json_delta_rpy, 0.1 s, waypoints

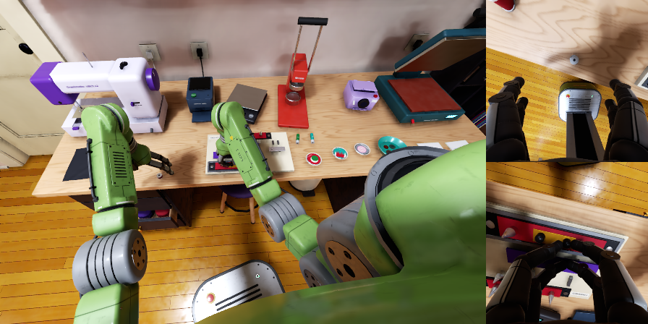R 527 -146 39, 11 -1 -99, 7 100 0, 10, tips 18 -13 147, 18 13 146, -18 6 144, -18 -8 144. L 535 147 95, 0 0 -100, 0 -100 0, 126, tips 18 74 147, 18 -74 147, -18 -74 147, -18 74 147. Camera 98 -26 693, 51 -21 -84, -37 -93 0

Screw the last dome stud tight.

{"right": {"position": {"x": -0.7, "y": -1.9, "z": -2.0}, "rotation": {"roll": 0.0, "pitch": 0.1, "yaw": -4.5}, "grip": 0.00, "thumb": {"thumb_x": 0.4, "thumb_y": 5.6, "thumb_z": -2.0}, "index": {"index_x": 0.0, "index_y": -7.6, "index_z": -2.9}, "middle": {"middle_x": 0.0, "middle_y": -1.7, "middle_z": -1.2}, "ring": {"ring_x": 0.0, "ring_y": 2.0, "ring_z": -0.8}}, "left": {"position": {"x": 0.6, "y": -0.8, "z": 0.0}}}
